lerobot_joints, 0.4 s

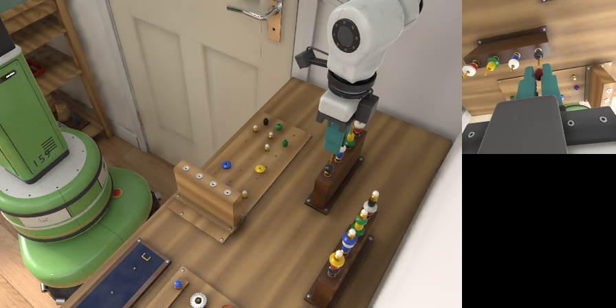R joints -49 76 88 68 -77 -86 -15, 896 112 177, 0 0 -100, -7 -100 0, 12. Torso joints 572. Base. Camera 1015 -381 688, -38 55 -75, 84 54 -3
{"j1.pos": -48.9, "j2.pos": 76.4, "j3.pos": 88.3, "j4.pos": 67.9, "j5.pos": -77.0, "j6.pos": -86.3, "j7.pos": -15.4, "grip.pos": 12, "t1.pos": 571.6, "forward.pos": 0.0, "left.pos": 0.0, "turn_left.pos": 0.0}

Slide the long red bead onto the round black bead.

{"j1.pos": -48.6, "j2.pos": 74.7, "j3.pos": 88.9, "j4.pos": 66.7, "j5.pos": -75.7, "j6.pos": -84.9, "j7.pos": -14.6, "grip.pos": 0, "t1.pos": 571.6, "forward.pos": 0.0, "left.pos": 0.0, "turn_left.pos": 0.0}
